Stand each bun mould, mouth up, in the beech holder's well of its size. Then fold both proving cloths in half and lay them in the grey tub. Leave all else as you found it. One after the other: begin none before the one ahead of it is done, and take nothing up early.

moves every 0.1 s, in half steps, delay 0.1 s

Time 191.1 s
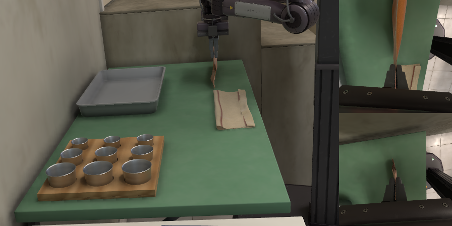C521 R540611736500600500599500488002e626569717 L531611661500600500599500489003e593568598

R507492498 L508494496
hold
hold
R501500498
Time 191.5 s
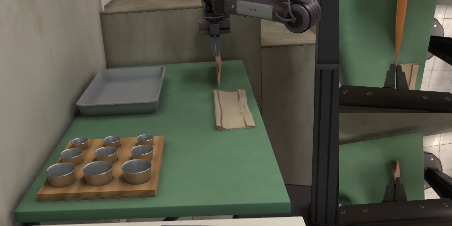C521 R540610736500600499599500488002e626568717 L532611661500600500599500489003e593568598

L501498498
hold
hold
hold
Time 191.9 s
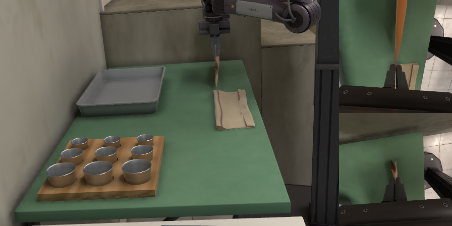C521 R540610736500600499599500488002e627568717 L532610661500600500599500489003e593568598

hold
hold
hold
hold
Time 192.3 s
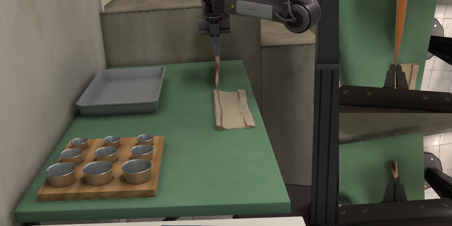C521 R540610736500600499599500488002e627568717 L532610661500600500599499489003e593568598

hold
hold
hold
hold
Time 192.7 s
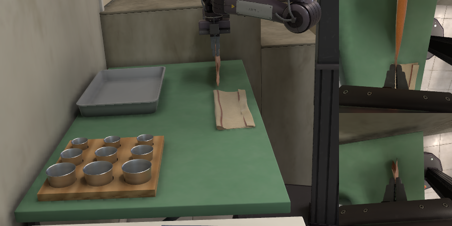C521 R540610736500600499599500488002e627568717 L532610661500600500599500489003e593568598

hold
hold
hold
R498502499501498498500 L497502498500502500500
R493504500 L493504500
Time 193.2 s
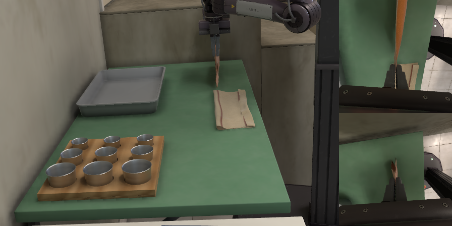C521 R540611736500600500599500488002e626569717 L532610661500600500599499489003e593568598

R490506500501500498500 L490506500
R487506500500500497500 L488508499501500498500
R487508500 L488508499500500497500
R486508499500500497500 L487508500500500497500
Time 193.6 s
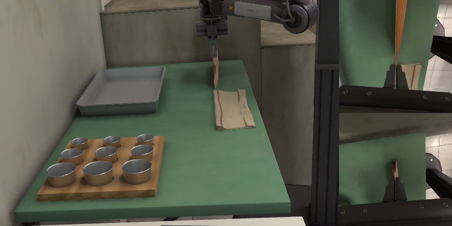C521 R537612736502600500599498489002e623569718 L529612661501600500599499489003e592568600

R486510499 L486510499500500497500
R484510501500500497500 L483510499500500497500
R483510499500500497500 L483510499500500497500
R481510498501500496500 L483512499500500497500
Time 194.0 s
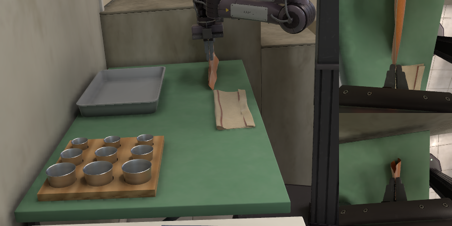C521 R534615736505600499599495489002e618570719 L525615661504600499599496489003e590569604

R481512498501500496500 L480512500501500496500
R480512500500500497500 L480512500501500496500
R480514500500500497500 L480514500500500497500
R480514500500500497500 L478514499500500497500
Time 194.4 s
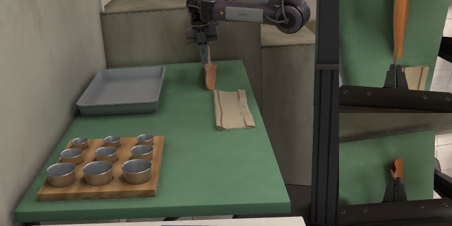C521 R529618736508600499599492489002e612571720 L521618662507600499599493489003e587570608

R477514500500500497500 L478514499498500496500
R477514500499500494500 L478516499498500496500
R480516500499500494500 L480516500501500496500
R480516500500500497500 L480516500501500496500
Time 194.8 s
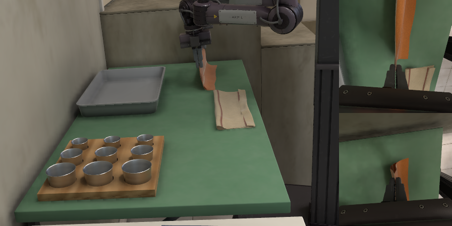C521 R524621737511599499599488489002e605571720 L516621662511599499599489489003e583570612

R480516500500500497500 L480518500500500497500
R480518500501500496500 L480518500500500497500
R480518500501500496500 L478518499500500497500
R480518500501500496500 L480518500499500494500
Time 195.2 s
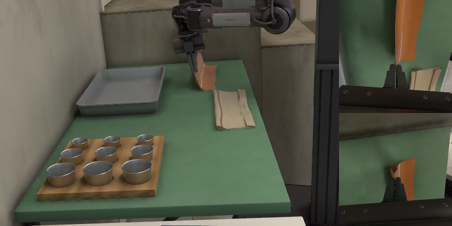C521 R519626737515599499598485489002e598570720 L511626662514599499598486489003e578570615

R481516498498500496500 L480516500
R483516499498500496500 L483516499500500497500
R483516499500500497500 L484518498500500497500
R483516499501500496500 L483516499501500496500
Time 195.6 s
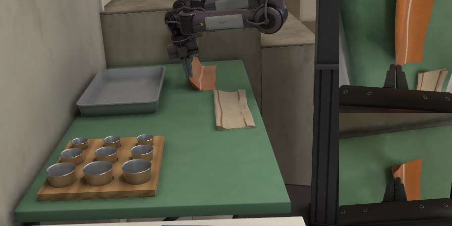C521 R514630737518598498598482489002e591569720 L506630662517598498598483489003e572570617

R483516499 L483516499501500496500
R484514501500500497500 L484516501500500497500
R487514500500500497500 L486514499500500497500
R486512499500500497500 L486512499500500497500
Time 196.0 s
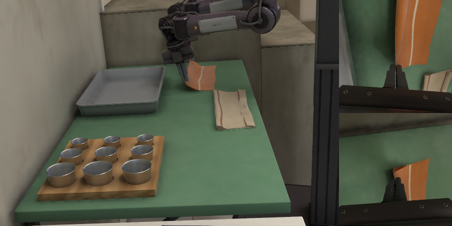C521 R510634737521598498597479489002e585568720 L502634663520598498597479489003e567570619

R487512500500500497500 L486512499500500497500
R487510500500500497500 L488512499500500497500
R488508499 L488510499
R490508500501500498500 L490508500498500499500
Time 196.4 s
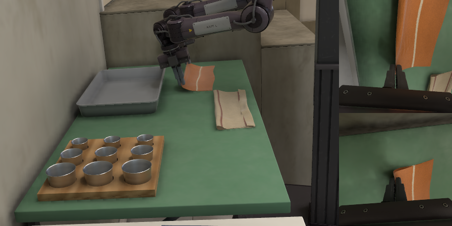C521 R507637737523597497597477489002e581566720 L499636663523597498597477489003e564569620

R492506501501500498500 L491506498500500497500
R493504500 L493504500
hold
L501500498
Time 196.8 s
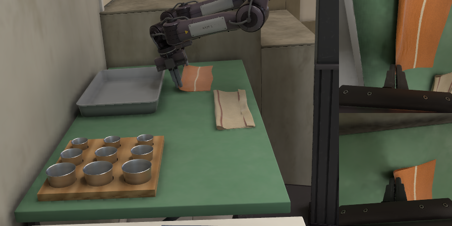C521 R505639738524597497596476489002e577565720 L497638663524597498596475489003e560569621

hold
R503500500498500499500
R503500500
hold
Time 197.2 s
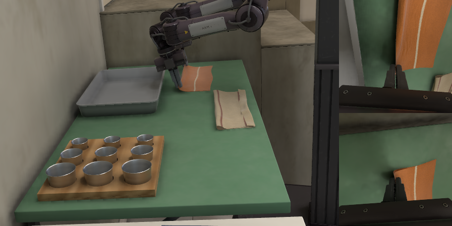C521 R505639738525597497596475489002e577565720 L497638663524597498596476489003e560569621

R501498498502500501510 L500498500500500500507
R500496500503500500507 L498498499
R498496499503500500513 L498496499498500499513
R496498499 L497496498
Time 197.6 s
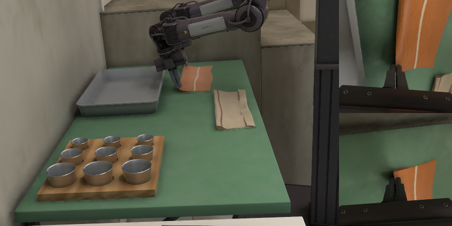C521 R505639738525597498596475489002e577565720 L496638663524597498596476489003e560568621

R496498499500500500516 L496498499500500500507
R496496499 L497498500
R497496500500500500511 L497498500500500500504
R498496499 L496496499
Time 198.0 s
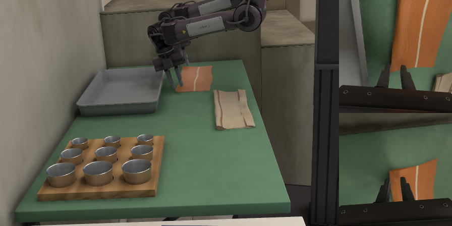C521 R503638738525597498596475489021e575564720 L495638663525597497596475489022e559568621

R497496498 L496496499
R496492499500500503500 L498492499500500503500
R497488500499500504500 L498488499
R502480501500500507500 L501480498501500506500
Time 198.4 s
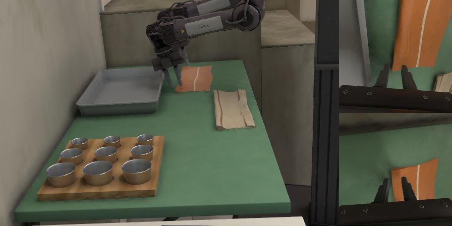C521 R502638738524597498596476489026e575564720 L494637663524597497596476489026e558568622

R504474498501500508500 L503474500502500511500
R507468498503500510500 L504468498502500511500
R508464499502500511500 L506466499502500511500
R506464499500500513500 L507464500502500511500
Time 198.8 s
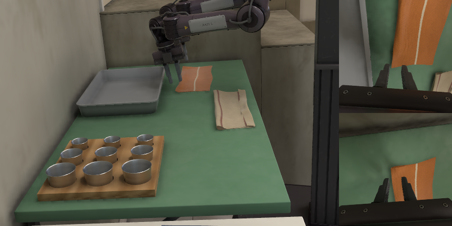C521 R502631738517599499598483489026e582566720 L494631663517599498598483489026e563569619

R506464499502500511500 L508466499502500511500
R508468499502500511500 L508468499502500511500
R508472499502500511500 L508472499500500510500
R507480500 L507480498500500507500
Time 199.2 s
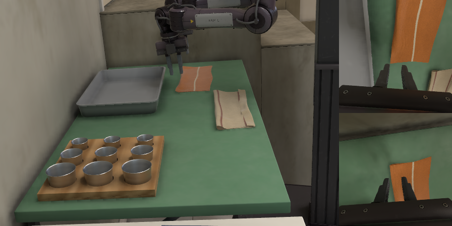C521 R504624738508600499599492489026e588569720 L496624663508600499599492489026e568570616

R506486499500500503500 L504486498502500504500
hold
R501498498
hold
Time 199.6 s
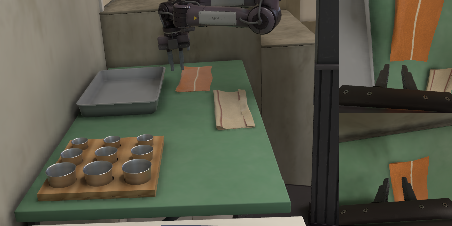C521 R504622738505600500599495489026e589569720 L496621663505600500599495489026e569570616

hold
B500501501
B501508509
B502522525
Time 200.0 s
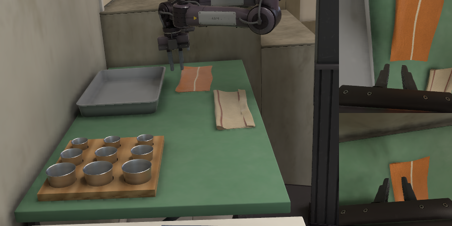C521 R504622737505600500599495489026e588569719 L496621662505600499599495489026e569570614

B503536541
B503546552
B503550555
B503547552
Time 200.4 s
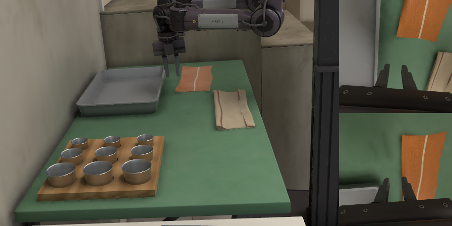C521 R488622707505600500600495502026e572569698 L490622631506600500600494502026e569570592

L508496506499500502500 B503538543
R508500513499500502500 B502524528
B500509512
R503500512 L502496514
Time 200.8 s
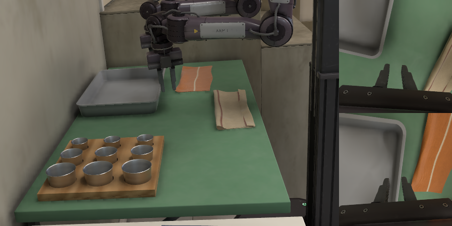C521 R478621678505600502599495514026e565569683 L488622603505600501599495514026e571570577

hold
hold
hold
hold
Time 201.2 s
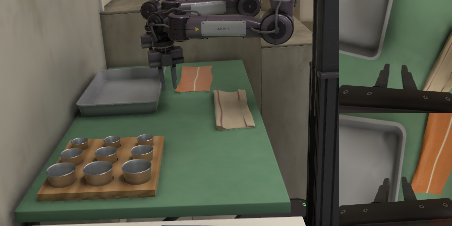C521 R478622681505600501599495514026e565569684 L489621606505600500599495514026e571570578

hold
hold
hold
hold
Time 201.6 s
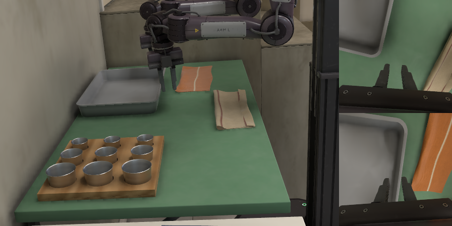C521 R478622679505600501599495514026e565569684 L488621605505600501599495514026e571570577

R510498493 L508498493
R519498485500502500500 L514500485500502500500
R530498477500504500500 L520500477500504500500
R538500473500504503500 L527500471500504503500
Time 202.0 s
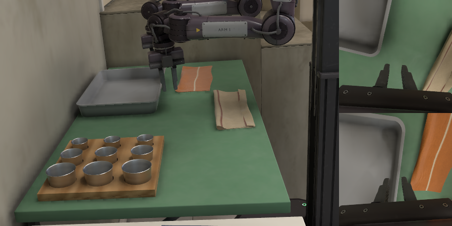C521 R480622678505600501599495513026e568570684 L490621603505600500599495513026e574571577

R547500465500506503500 L532500464500506503500
R556500460499508502500 L538500456499506502503
R562500454499508502500 L543500450499508502500
R567500448500508503503 L550500445500508503500
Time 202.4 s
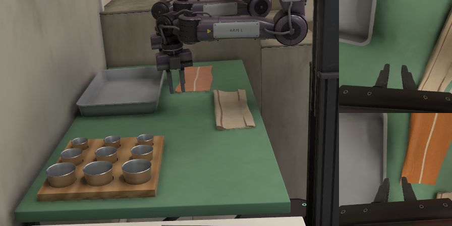C521 R491622670503600500600497508026e579571685 L497622595503600500600497508026e584571574

R570500448500508503500 L552502442500508503500
R570502448500508500500 L552502442499510502500
R569502449500508500500 L550500445499510502500
R566500450499508502500 L547502448500508503500
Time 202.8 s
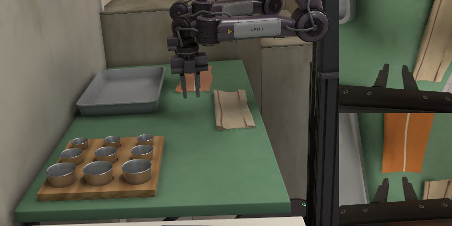C521 R505622659502600501600498502029e586571689 L507622583502600500600498502029e594569574

R563500453499508502500 L545504454500508503500
R560504458499508502500 L543506460499508502500
R554510466499506502500 L540514467500506500500
R548516473 L537520478
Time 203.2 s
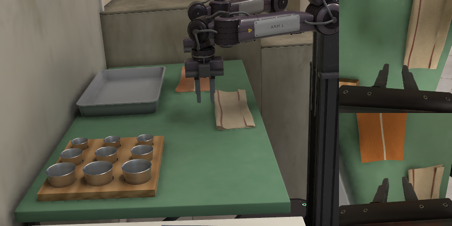C521 R520623648500600500600500495029e594569696 L518623572500600500600500495029e606565576

R539522485500502500500 L532522487
R533526493 L526522492
R525524497 L521522499
R521520499 L517518501
